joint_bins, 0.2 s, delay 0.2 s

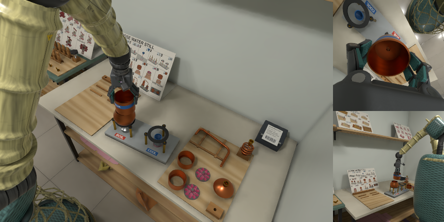R joints 162 18 8 127 -30 -41 -2, 570 -243 264, 0 1 -100, -47 88 1, 88. Torso joints 589. Base. Camera 30 -694 913, 63 28 -72, 46 -89 5

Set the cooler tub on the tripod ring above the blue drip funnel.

128 139 116 123 119 125 117 174 127 128 128 128
